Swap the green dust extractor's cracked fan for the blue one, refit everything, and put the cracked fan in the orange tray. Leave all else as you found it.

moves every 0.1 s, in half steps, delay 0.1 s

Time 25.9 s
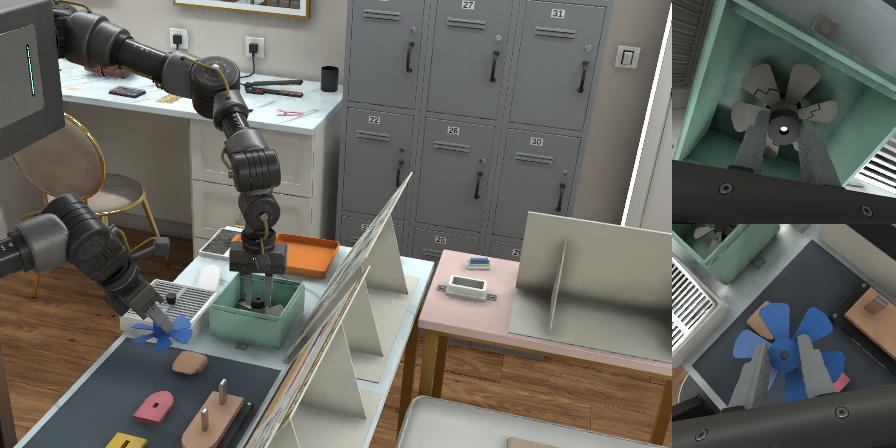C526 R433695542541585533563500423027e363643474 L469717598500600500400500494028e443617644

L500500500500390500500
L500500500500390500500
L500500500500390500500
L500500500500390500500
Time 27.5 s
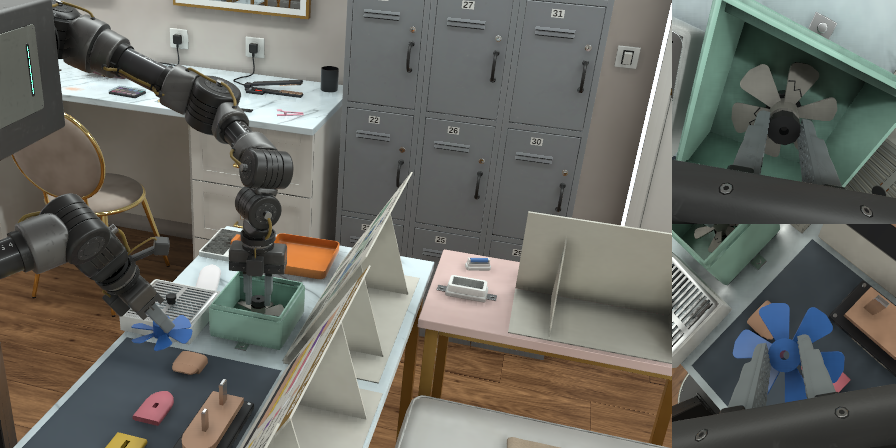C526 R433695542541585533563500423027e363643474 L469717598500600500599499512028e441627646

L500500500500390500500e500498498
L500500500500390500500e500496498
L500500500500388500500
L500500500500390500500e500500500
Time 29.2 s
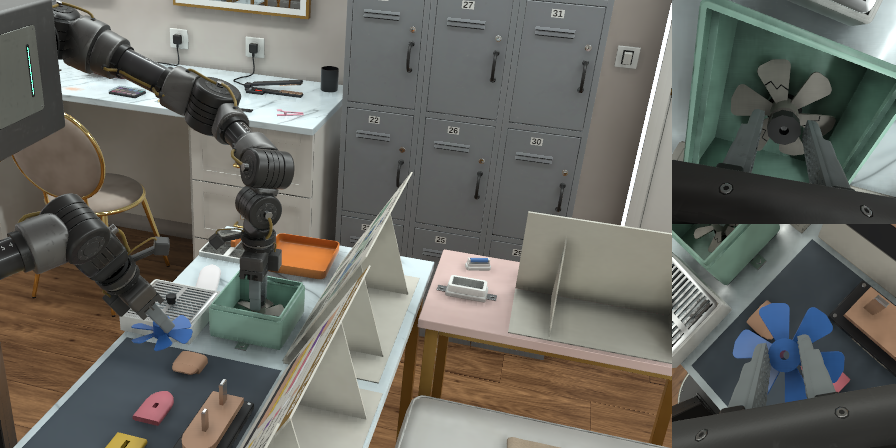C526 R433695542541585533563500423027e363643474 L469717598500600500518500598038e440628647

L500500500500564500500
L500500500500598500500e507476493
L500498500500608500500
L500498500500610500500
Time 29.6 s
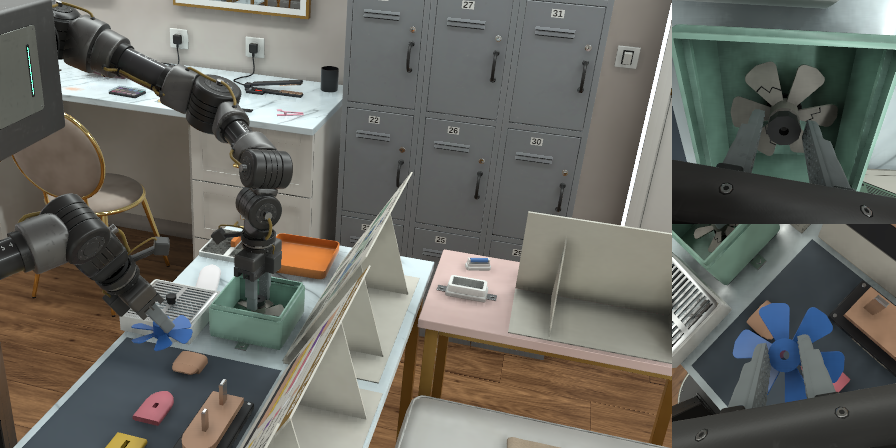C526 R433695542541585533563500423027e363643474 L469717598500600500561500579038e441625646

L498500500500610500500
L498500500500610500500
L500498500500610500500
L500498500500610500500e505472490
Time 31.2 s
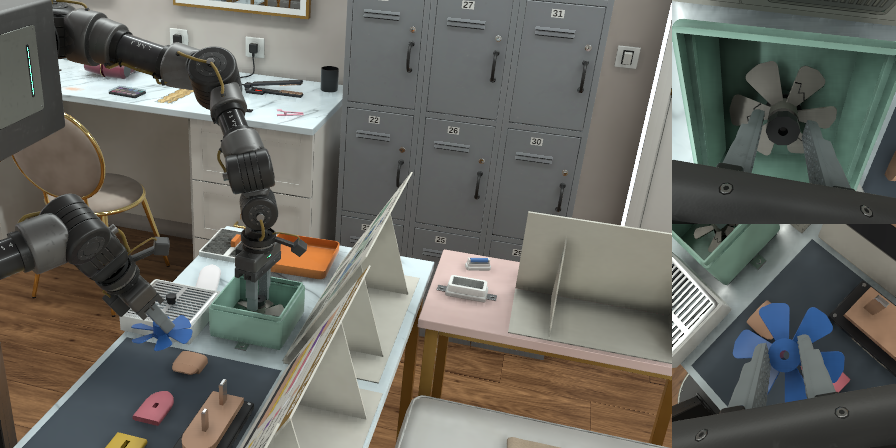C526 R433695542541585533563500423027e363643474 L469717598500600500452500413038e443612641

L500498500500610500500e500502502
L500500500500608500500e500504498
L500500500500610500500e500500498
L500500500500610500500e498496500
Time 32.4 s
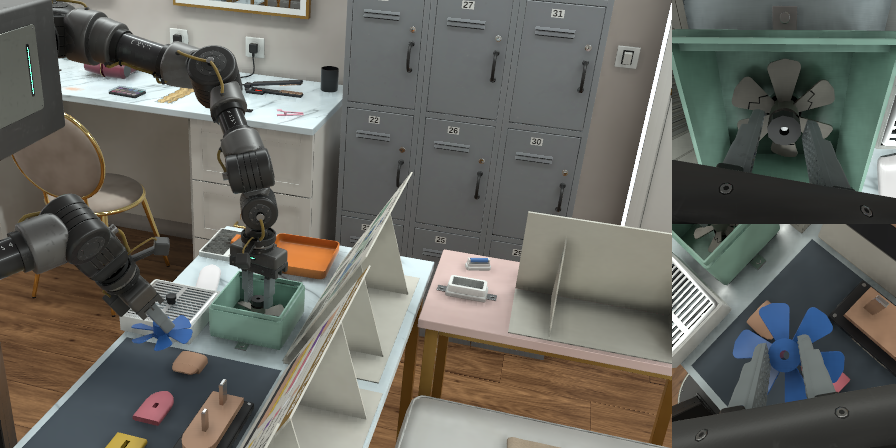C526 R433695542541585533563500423027e363643474 L469717598500600500412500548038e443611641

hold
hold
hold
L500498500500478500500
L500498500500436500500
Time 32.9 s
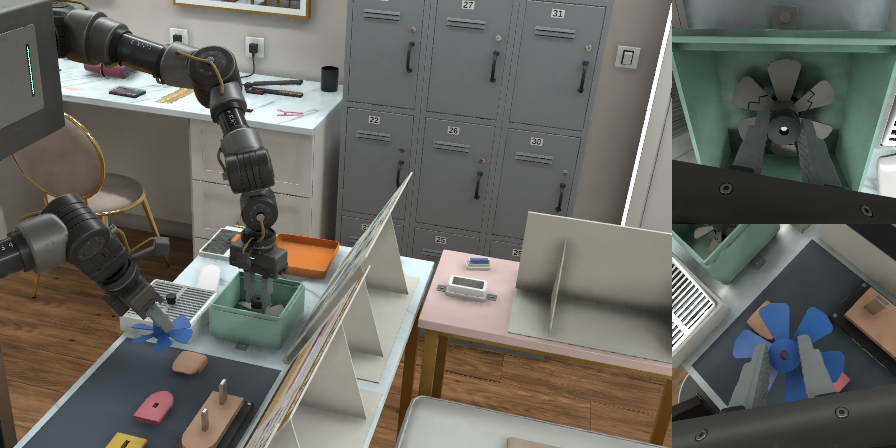C526 R433695542541585533563500423027e363643474 L469717598500600500412500547028e443611641

L500498500500404500500
L500498500500390500500
L500498500500390500500
L500498498500390500500
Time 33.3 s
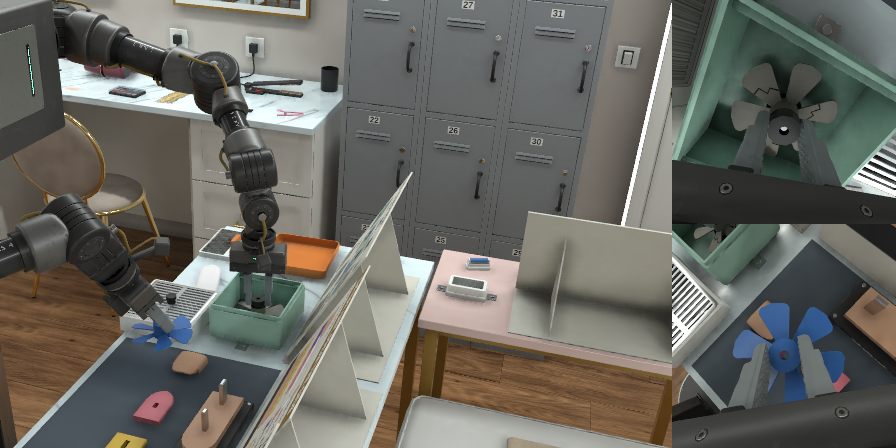C526 R433695542541585533563500423027e363643474 L469717598500600500400500492028e443615643

L500498498500390500500
L500498500500390500500
L500498500500390500500
L500498500500390500500
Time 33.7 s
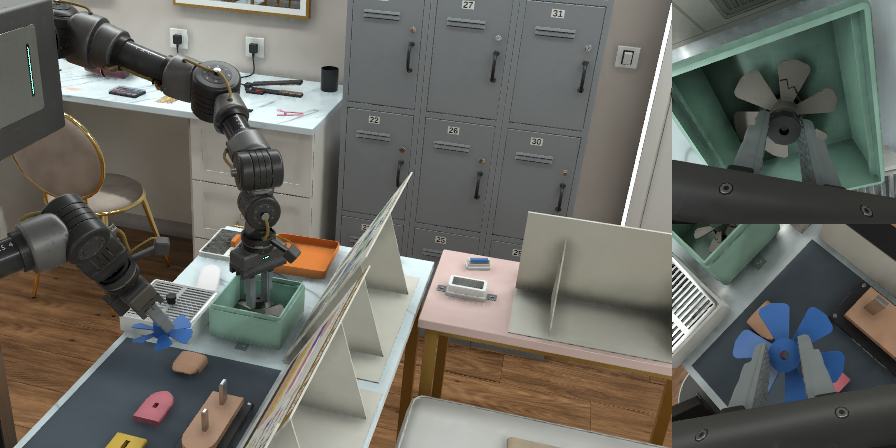C526 R433695542541585533563500423027e363643474 L469717598500600500434500425028e442620645

L500498500500392500500
L500498500500390500500
L500498500500390500500
L500498500500392500500
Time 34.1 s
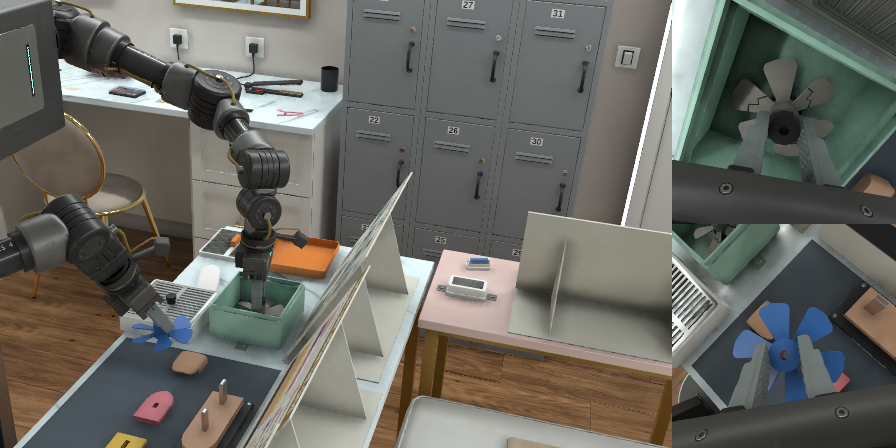C526 R433695542541585533563500423027e363643474 L469717598500600500515500401028e441626646

L500498500500390500500e498506500
L500498500500390500500e502496496
L500498500500392500500
L500498500500390500500e500502500
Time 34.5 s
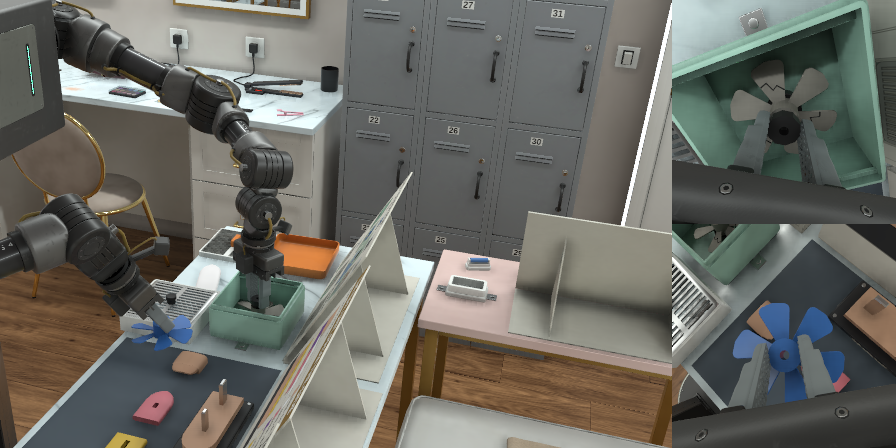C526 R433695542541585533563500423027e363643474 L469717598500600500574500432028e441627646

L500498500500390500500e500498498
L500498500500390500500e500498500
L500498500500390500500e502496498
L500498500500392500500e502496498
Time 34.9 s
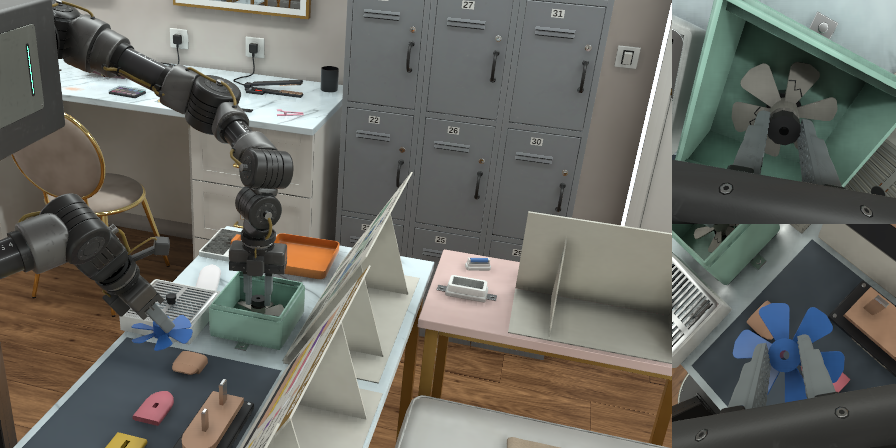C526 R433695542541585533563500423027e363643474 L469717598500600500600500503028e440627646

L500498500500392500500e500498498
L500498500500388500500e500500498
L500498500500390500500
L500498500500390500500e500500500
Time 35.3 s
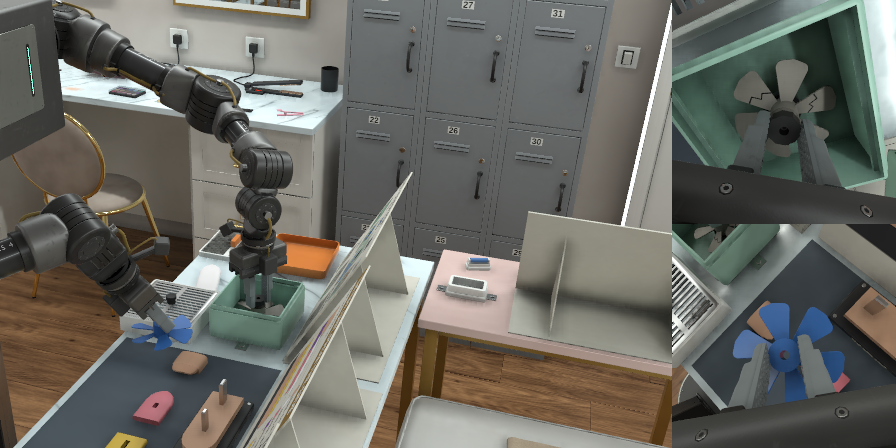C526 R433695542541585533563500423027e363643474 L469717598500600500570500572028e441627646

L500498500500412500500
L500498500500454500500
hold
hold
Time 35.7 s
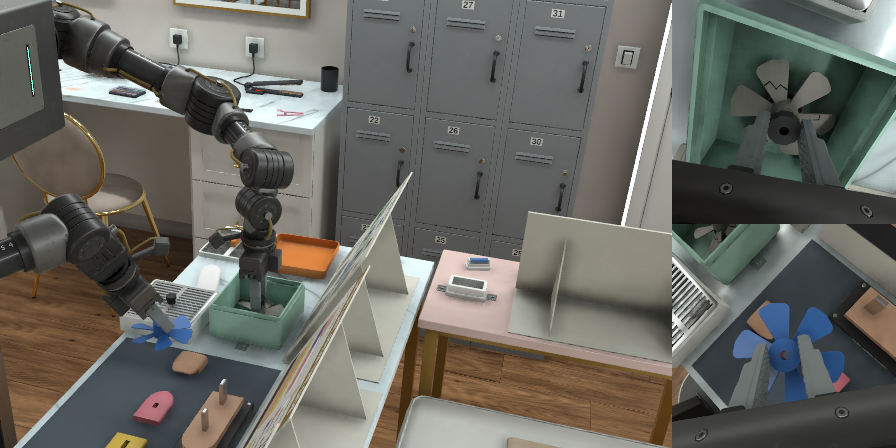C526 R433695542541585533563500423027e363643474 L469717598500600500518500598028e440628646

hold
L500498500500500500510
hold
hold
hold
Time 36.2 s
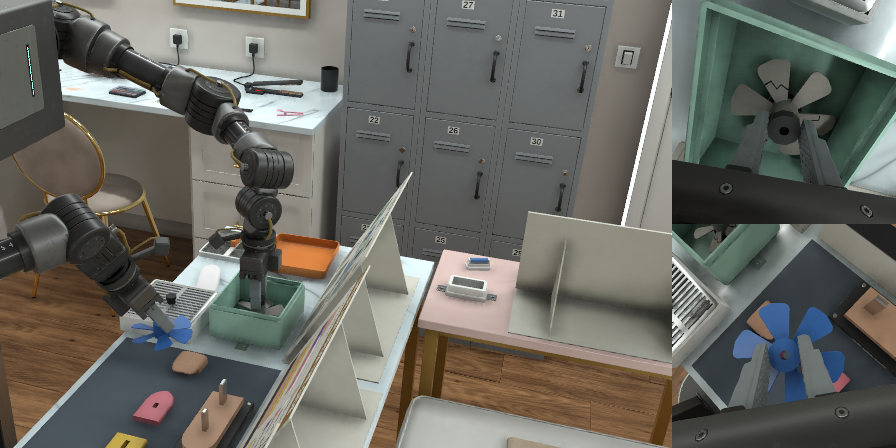C526 R433695542541585533563500423027e363643474 L469717598500600500518500598037e440628646

hold
hold
L498500500500524500500
L498500500500564500500
L500500500500596500500e506478499
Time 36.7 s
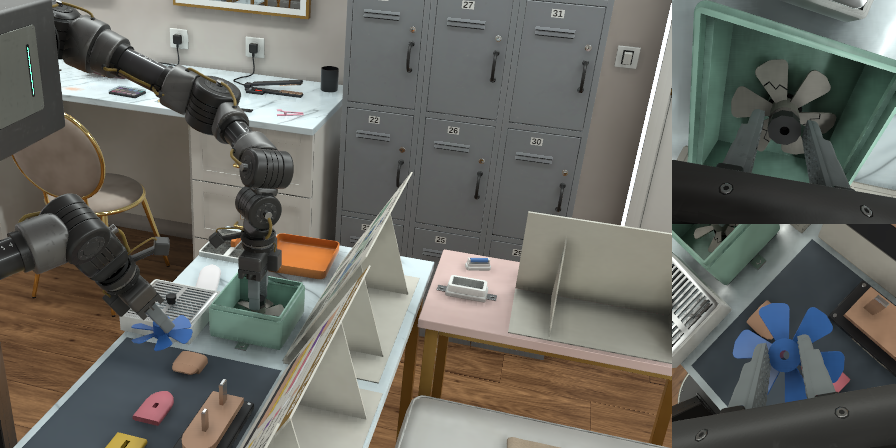C526 R433695542541585533563500423027e363643474 L469717598500600500536500593038e441627646

L502500502500608500500
L500500500500610500500
L498500500500610500500
L500500500500610500500
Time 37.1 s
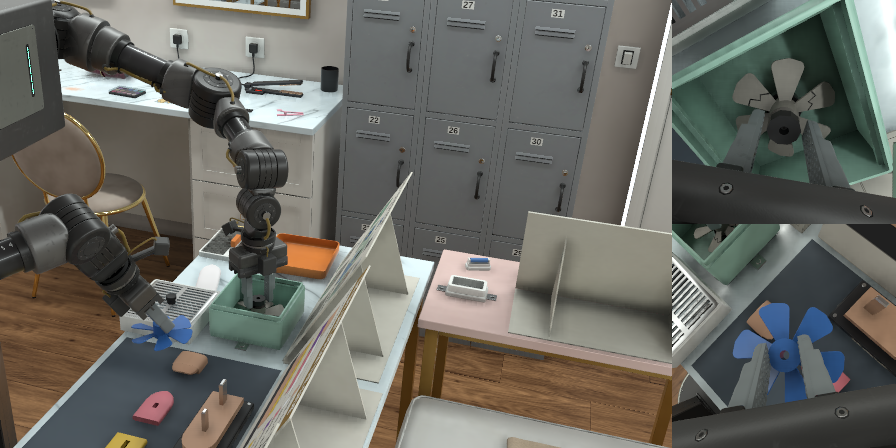C526 R433695542541585533563500423027e363643474 L469717598500600500586500550038e442623646

L500498500500610500500
L500498500500610500500e505470490
L500498500500610500500
L498500500500610500500
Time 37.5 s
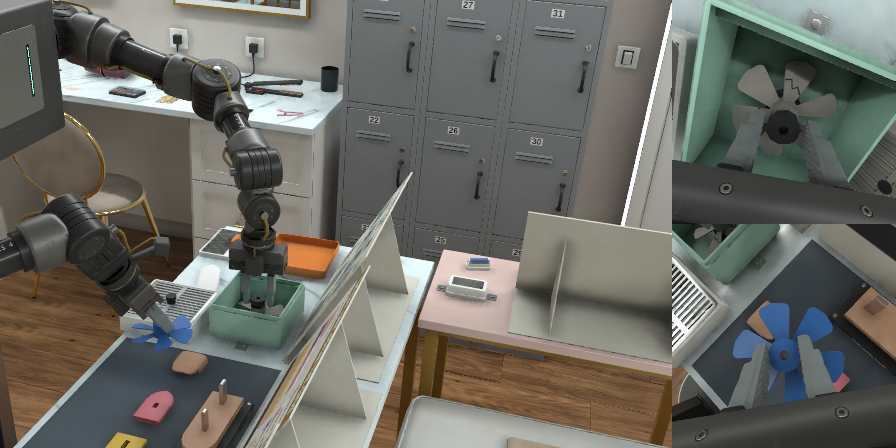C526 R433695542541585533563500423027e363643474 L469717598500600500597500476038e443619645

L498500500500610500500
L500500500500610500500
L500500502500610500500
L500500502500610500500
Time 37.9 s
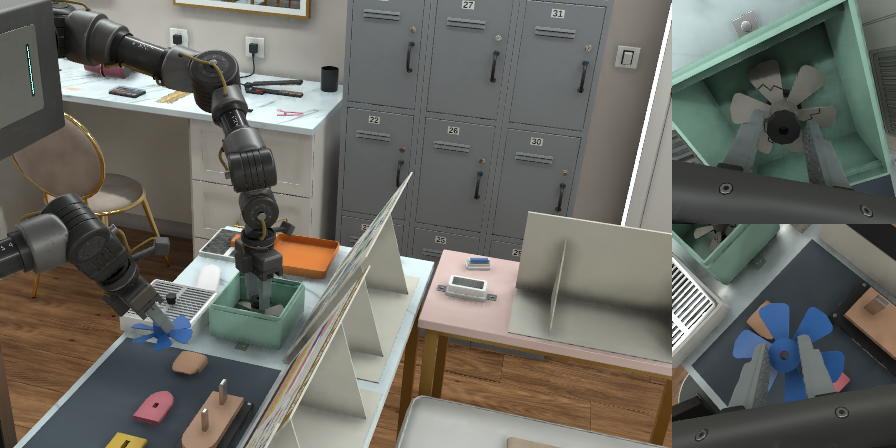C526 R433695542541585533563500423027e363643475 L469717598500600500544500410038e443613642

L500498500500608500500e501490494
L500498500500608500500e500500500
L500500500500608500500e500502502
L500500500500612500500e498502504
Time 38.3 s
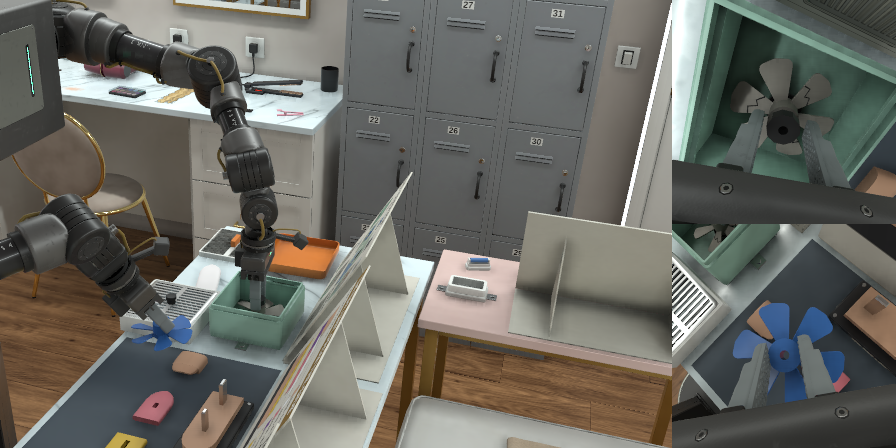C526 R433695542541585533563500423027e363643474 L469717598500600500478500402038e443611641

L500500500500610500500e498498502
L500498502500610500500e500498502
L500500500500608500500e498500504
L500500500500610500500e500502500
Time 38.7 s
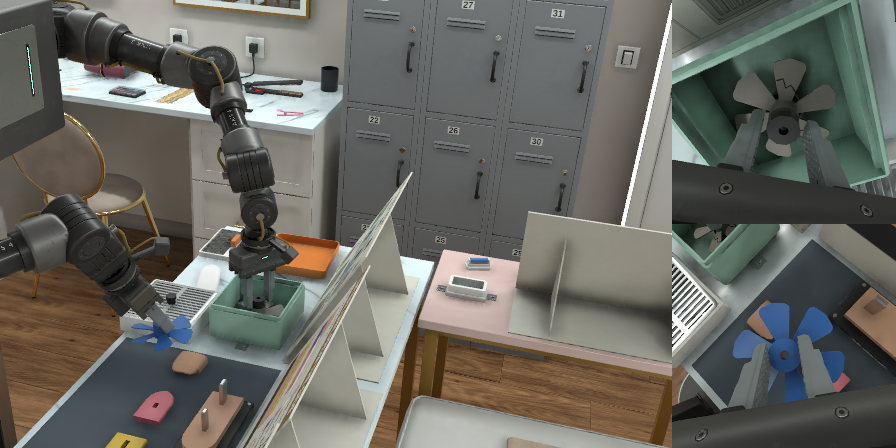C526 R433695542541585533563500423027e363643474 L469717598500600500416500446038e443611641

L500500500500610500500e500500500
L500498500500610500500e500498502
L500498500500610500500e500498502
L500500502500586500500
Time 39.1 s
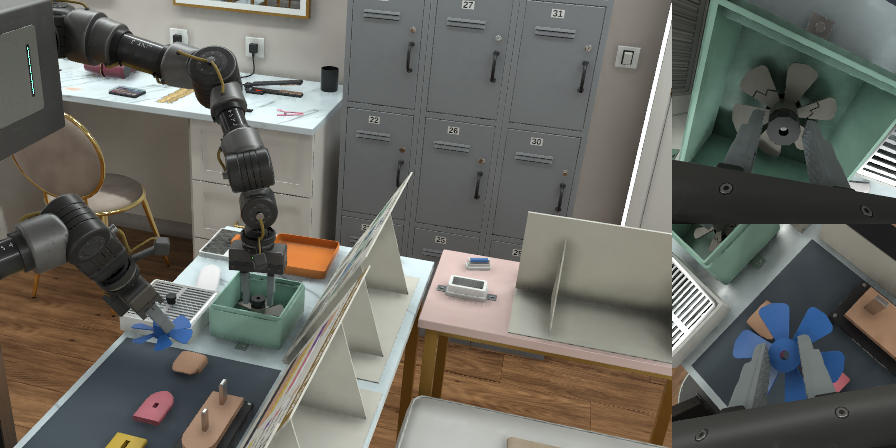C526 R433695542541585533563500423027e363643474 L469717598500600500404500529038e443611641

L500500502500546500500
L500500500
hold
L500500500500500502462
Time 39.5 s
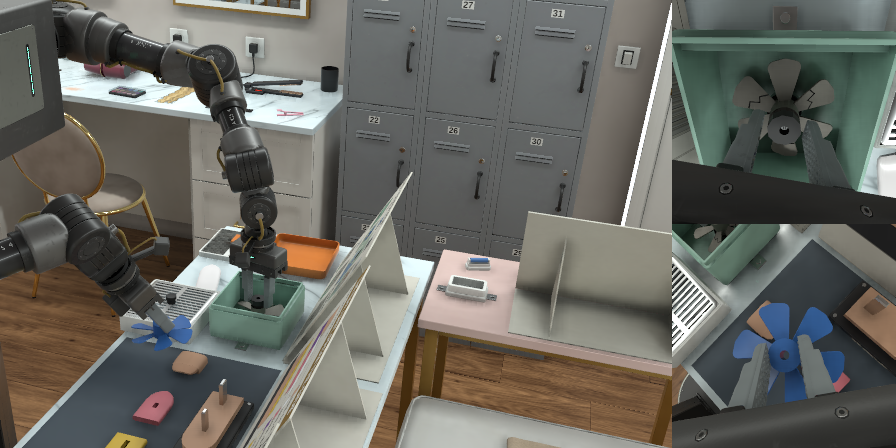C526 R433695542541585533563500423027e363643474 L469717598500600500412500548038e443611641

hold
L500500500500500500500
hold
L500500500
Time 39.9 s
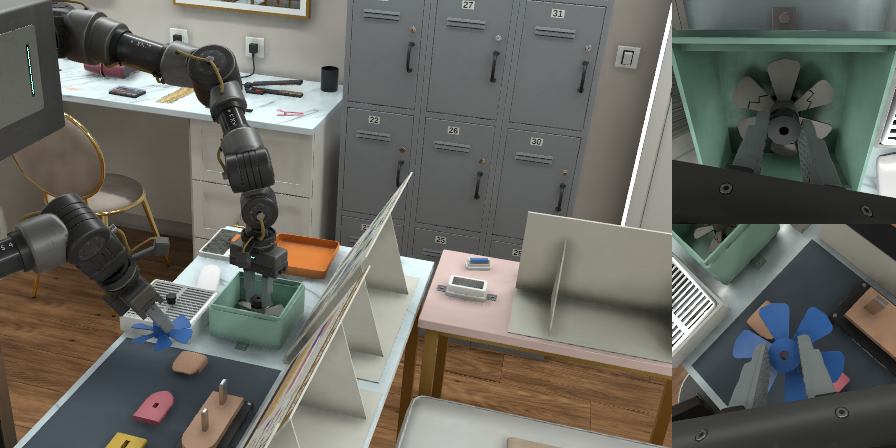C526 R433695542541585533563500423027e363643474 L469717598499600500412499548028e443611641

hold
L500500500500476500500
L500500500500436498500
L500500500500404498500
L500500500500390500500
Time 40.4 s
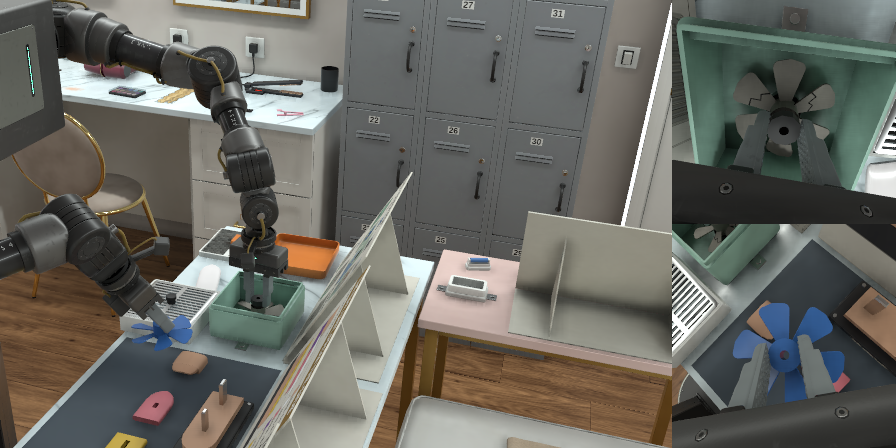C526 R433695542541585533563500423027e363643474 L469717598500600500402500521028e443613642

L500500500500390500500
L500500500500390500500
L500500500500390500500
L500500500500390500500
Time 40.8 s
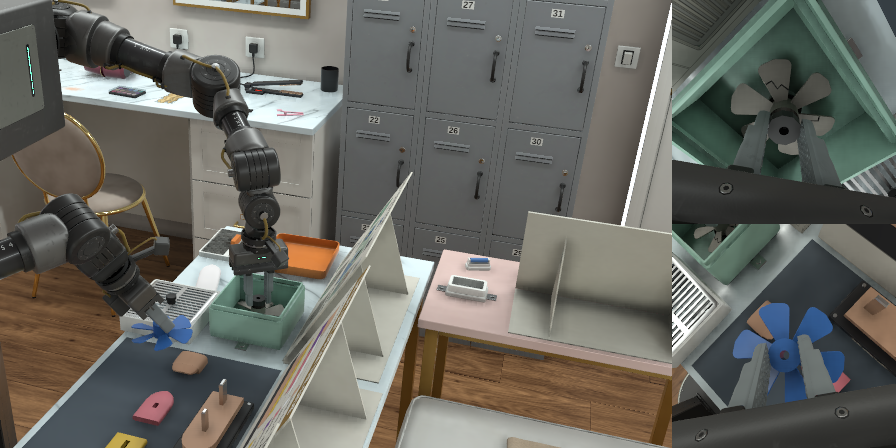C526 R433695542541585533563500423027e363643474 L469717598500600500415500447028e443619645

L500500500500390500500
L500500500500390500500
L500500500500390500500
L500500500500392500500
